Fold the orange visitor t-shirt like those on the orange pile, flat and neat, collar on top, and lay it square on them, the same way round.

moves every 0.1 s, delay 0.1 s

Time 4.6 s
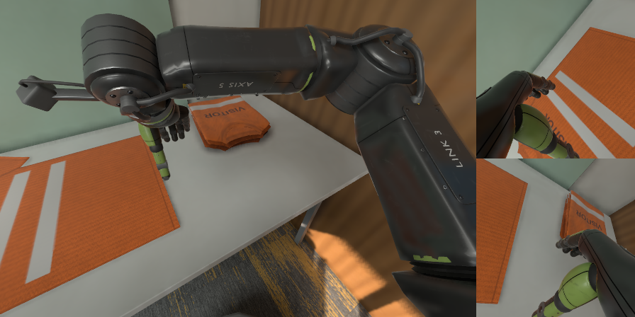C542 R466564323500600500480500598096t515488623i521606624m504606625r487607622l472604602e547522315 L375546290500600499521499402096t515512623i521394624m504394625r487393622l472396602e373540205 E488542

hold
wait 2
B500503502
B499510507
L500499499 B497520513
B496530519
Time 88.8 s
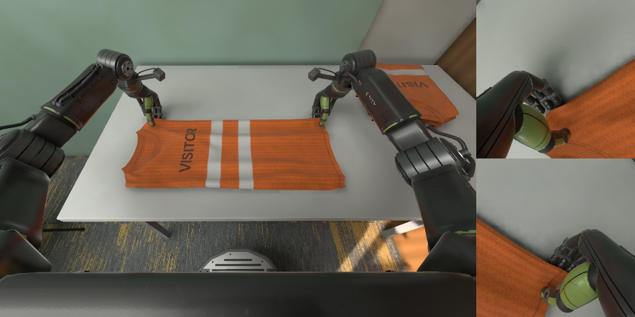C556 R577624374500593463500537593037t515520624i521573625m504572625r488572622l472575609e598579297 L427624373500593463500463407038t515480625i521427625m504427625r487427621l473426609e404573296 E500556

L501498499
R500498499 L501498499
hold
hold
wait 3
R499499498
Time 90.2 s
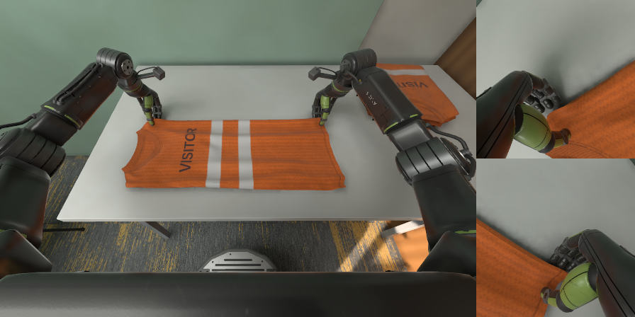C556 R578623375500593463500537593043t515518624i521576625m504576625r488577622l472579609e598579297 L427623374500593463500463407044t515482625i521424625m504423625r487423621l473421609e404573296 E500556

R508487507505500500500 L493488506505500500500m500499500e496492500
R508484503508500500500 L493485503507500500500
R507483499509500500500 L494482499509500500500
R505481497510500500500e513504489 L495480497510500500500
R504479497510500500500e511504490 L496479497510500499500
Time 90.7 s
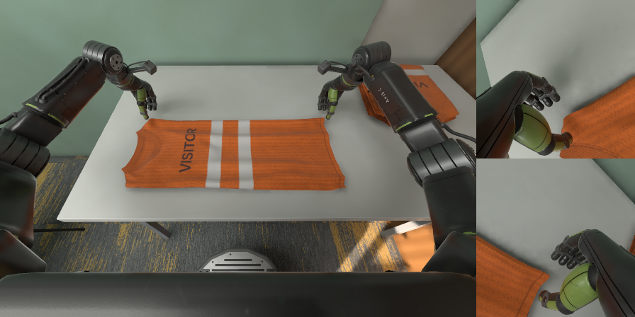C556 R582615378500597477500523597050t515514624i521579625m504579625r488579622l472582609e603578294 L423615377500597477500477403050t515486624i521421625m504421625r487420621l473419609e398570292 E500556

R503483497508500500500 L498483497508500499500
R501487498506500500500 L499487498506500500500
R500493499 L500492499
hold
hold
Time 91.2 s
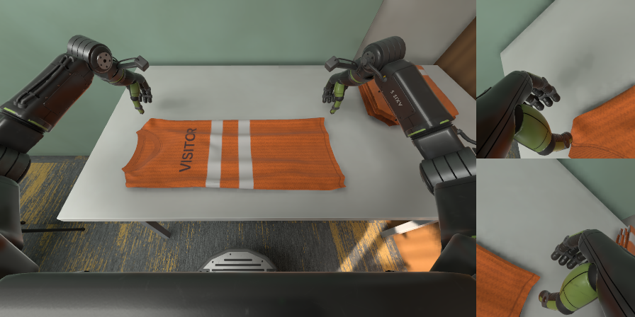C556 R582610378500599486500514599050t515514624i521579625m504579625r488579622l472582609e607578291 L422609377500599486500486401050t515486624i521421625m504421625r487420621l473419609e394569289 E500556

hold
B500501499
B499507492
B498518480
B496531465
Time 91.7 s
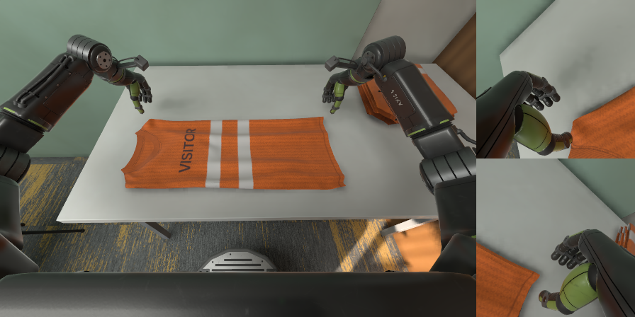C556 R582610378500599486500514599050t515514624i521579625m504579625r488579622l472582609e606578292 L422609377500599485500485401050t515486624i521421625m504421625r487420621l473419609e393569288 E500556

B495542452
B495551443
B495557436
L500500500 B495559433
B495558433
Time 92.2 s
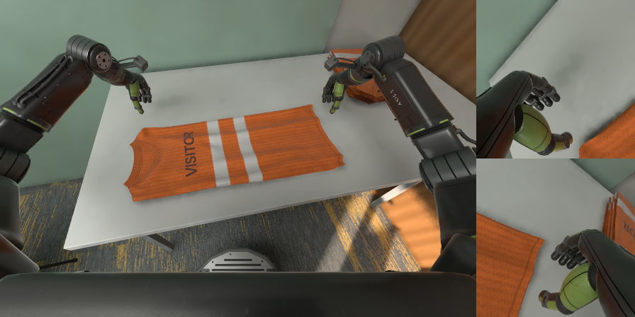C556 R582609378500599486500514599050t515514624i521579625m504579625r488579622l472582609e608578295 L422609377500599486499486401050t515486624i521421625m504421625r487420621l473419609e395569287 E500556

B495555438
B496548445
R501499499 B496539456
B497528469
B498515483
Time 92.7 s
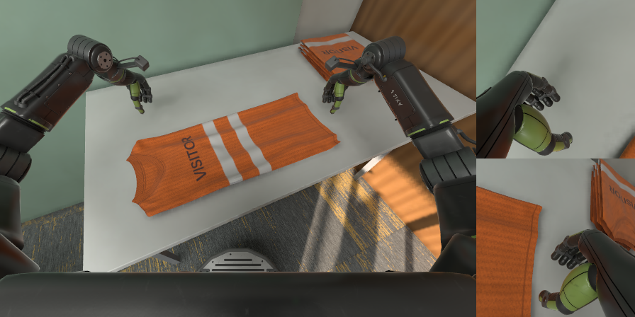C556 R583609378501599486500514599050t515514624i521579625m504579625r488579622l472582609e608578293 L423610377500599485499485401050t515486624i521421625m504421625r487420621l473419609e396569289 E500556

hold
hold
hold
hold
hold
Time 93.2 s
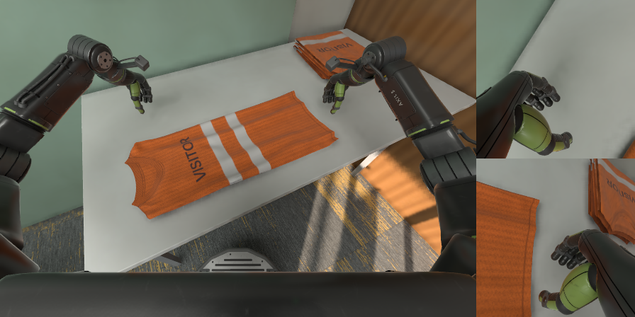C556 R582610378500599486500514599050t515514624i521579625m504579625r488579622l472582609e606578291 L422609377500599485499485401050t515486624i521421625m504421625r487420621l473419609e393569289 E500556

hold
hold
hold
R494498494501503500500t500497500i500503500m500503500r500503500l501503500 L507498498501503500500t500503500i500497500m500497500r500497500l500497500
R487497488502506500500 L514498498501506499500
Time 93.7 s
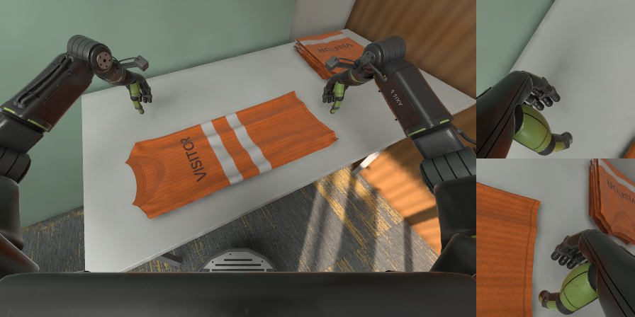C556 R582609377500599486501514599050t515514624i521579625m504579625r488580622l472582609e606578291 L423610377500599486499486401050t515486624i521421625m504421625r487420621l473418609e394569289 E500556

R479496481502509500500l500502500 L521497497502510499500
R474496477502511500500 L526496497503513499500l500499500
R471496475502512500500 L529497497503514498500
R471496475503512500500 L530498497502514498500
R471497476503512500500 L529498497503514498500
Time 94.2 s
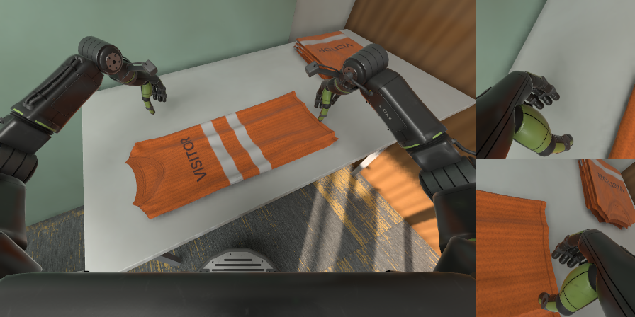C556 R569608367498600491519509598055t515512624i521582625m504582625r488582622l472584609e608582288 L435609376500599490478490403056t515489624i521418625m504418625r487417621l473415609e395571290 E500556

R471498476502512500500 L529498497503514498500
R471498476502513500500e493500507 L529498497503514498500
R471498476503513500500e495492509 L529498498503514498500
R472498476503512500500e493489512 L529499497503514498500
R472499475502512500500e490490514 L529499497502514498500
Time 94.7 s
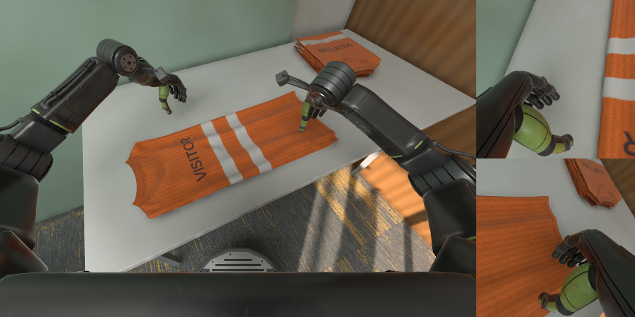C556 R553607355497600498542503591055t515512624i521582625m504582625r488582622l472584609e605583290 L451608375501600495452496412056t515489624i521418625m504418625r487417621l473415609e400573293 E500556

R473500475502513500500e486490516 L528499497502514498500
R472499476502513501500e483488518 L528498498502514498500
R472501477501513501500e482478521 L529500498501513499500
R472503477500514500500e480461526 L529502498501512499500
R473504477500515500500e477455526 L528504499500512499500
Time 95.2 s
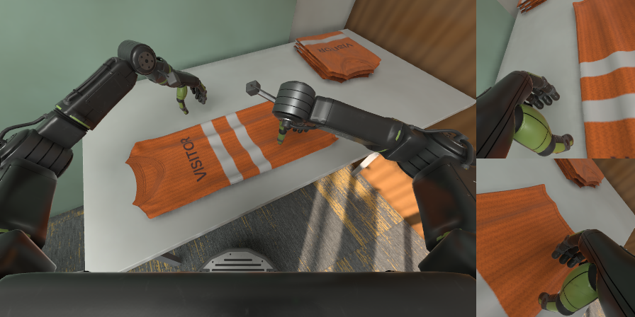C556 R538608342497600503562499578055t515512624i521582625m504582625r488582622l472584609e597576299 L467609375503600497431500427056t515489624i521418625m504418625r487417621l473415609e406575297 E500556

R474506476500515500500e471460523 L528506498499512499500
R474509476500515501500e466470519 L528507498500512499500
R474511476500515501500e462477516 L528509498500512499500
R474511477501515501500e460484513 L528510499500512499500
R475512478501515500500e459492510 L528511499500512499500
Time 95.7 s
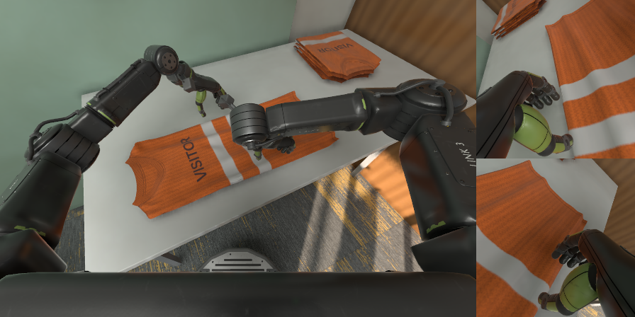C556 R523614329498600506583498556056t515512624i521582625m504582625r488582622l472584609e576555312 L484614374504600495415501447056t515489624i521418625m504418625r487417621l473415609e420577304 E500556

R480510481500512500500e467498506 L523509498500510499500
R485507486500508501500e476498503 L516506498500507499500
R492503492500504501500e489496502 L508502499
L503500499500501500500e503501502
hold
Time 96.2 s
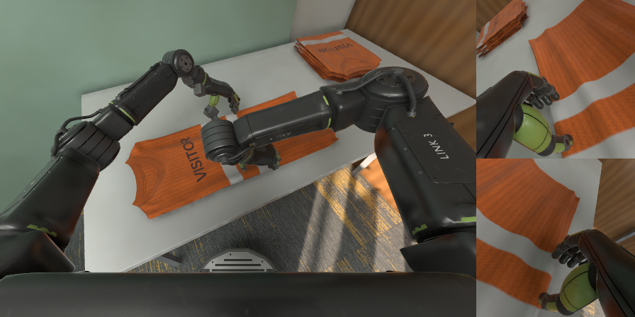C556 R516617323499600507590498544056t515512624i521582625m504582625r488582622l472584609e566553314 L491617374505600494410502456056t515489624i521418625m504418625r487417621l473415609e426576306 E500556

hold
hold
L501499499
R501500500
L502499499
hold
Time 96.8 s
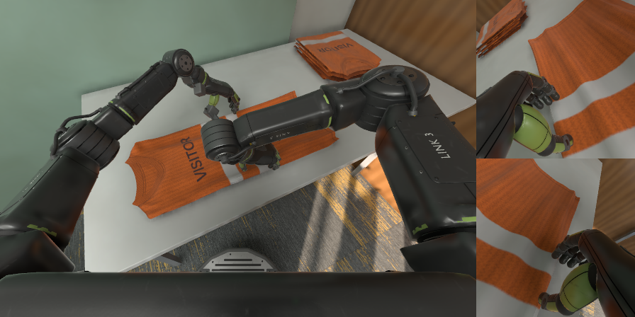C556 R516617323499600507590498544056t515512624i521582625m504582625r488582622l472584609e566553314 L491617374505600494410502457056t515489624i521418625m504418625r487417621l473415609e426577306 E500556

hold
hold
R500501500 L500501499
R500504501e496499500 L499504499
R499508502e497495501 L499508499
R499510503e495496501 L498511499e502505498
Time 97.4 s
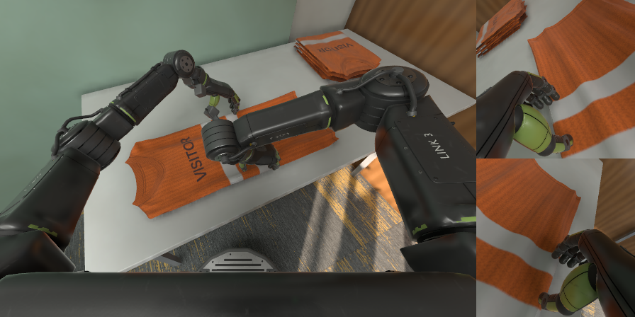C556 R516618323499600507590498544056t515512624i521582625m504582625r488582622l472584609e565553314 L491618374505600494410502457056t515489624i521418625m504418625r487417621l473415609e426577306 E500556

R499511503e495499500 L498512499e502503498
R499510504e493499500 L499509501
R500510502500501500500e495497501 L499511499
R500505502e495495501 L500505499
R500503500
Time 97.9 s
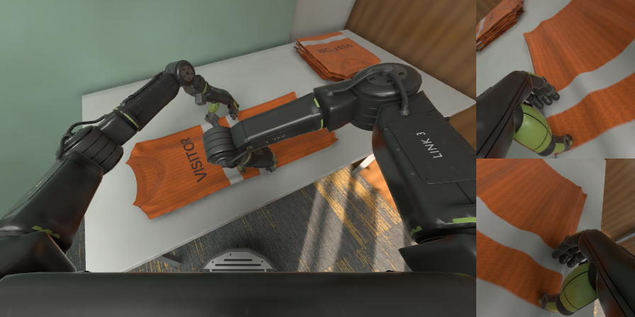C556 R515624326499600507590498543055t515512624i521582625m504582625r488582622l472584609e562550314 L490624374505600494410502457056t515489624i521418625m504418625r487417621l473415609e427580305 E500556

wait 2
R500499499
hold
L500499499
hold
L499499499
hold
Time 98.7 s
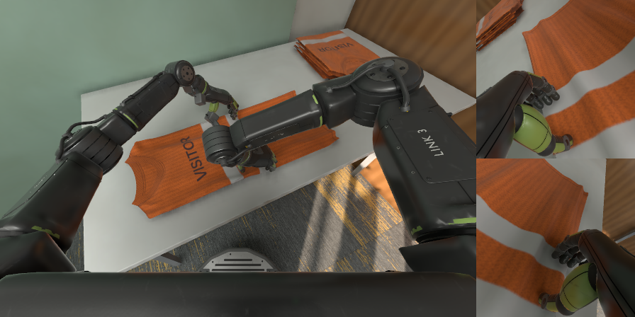C556 R515625326499600507590498543055t515512624i521582625m504582625r488582622l472584609e562550314 L490625374505600494410502457056t515489624i521418625m504418625r487417621l473415609e427580305 E500556

L500499499
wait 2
R501500499 L501500499
R501501499 L501501499
R500502499 L500502499
R500502500 L500503499
R500502500 L501503499
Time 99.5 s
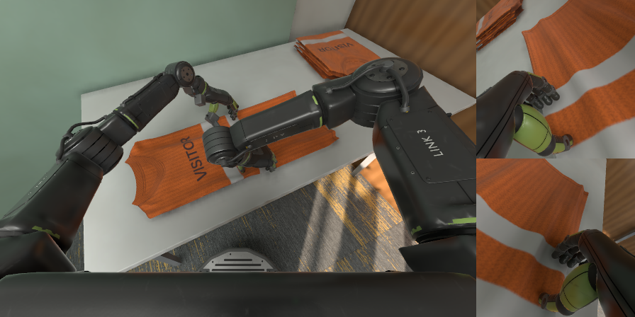C556 R515625326499600507590498543055t515512624i521582625m504582625r488582622l472584609e562551314 L490625374505600494410502457056t515489624i521418625m504418625r487417621l473415609e427580305 E500556

R501502499 L501503498
Rm501501500
Rt501499501 L500504499
R500502500
Lt501499500
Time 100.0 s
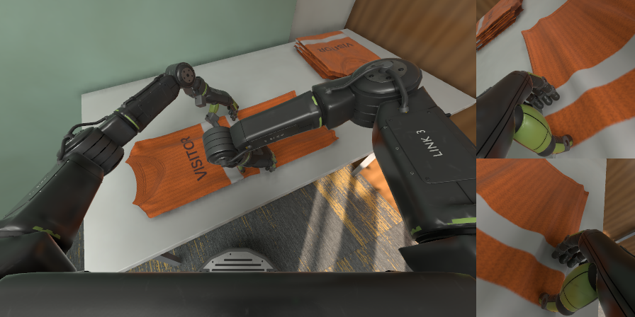C556 R515625326499600507590498543055t515512624i521582625m504582625r488582622l472584609e562551315 L490626375505600495410502456056t515489624i521418625m504418625r487417621l473415609e427581305 E500556

R500503499
hold
Rm500501501
Rt501498500i500500501
hold
Lm499499500
Lt501498500
Rt500504500i500496499m500495500r500495500l500494500 L500503498t500494500i500505500m500505500r500505500l500505500
R499502499 L499503498
R498502499t500505500i500495500m500495500r500495500l500494500 L498503498i500505500r500505500l500505500
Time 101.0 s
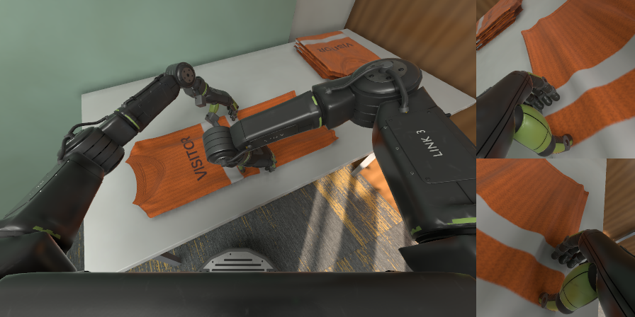C556 R515625326498600507590498543051t515513625i521579625m504579625r488579622l472580609e562551315 L490626375505600495410502457051t515487624i521422625m504421625r487421621l473419609e427581305 E500556

R498502498i500495500m500495500r500495500l500494500 L498504498t500495500i500505500m500505500r500505500l500505500
R498503498t501505500i500495500m500495500r500495500l500494500 L498504497r500505500l500505500
R498503498i500494500m500495500r500495500l500494500 L497503497t500495500i500504500m500504500r500505500l500505500
R499502498t501505500i500495500m500495500r500495500l500494500 L497503498i500504500m500504500r500505500l500505500
R499502498t501505500i500495500m500495500r500495500l500495500 L497504498t500496500i500504500m500504500r500505500l500505500
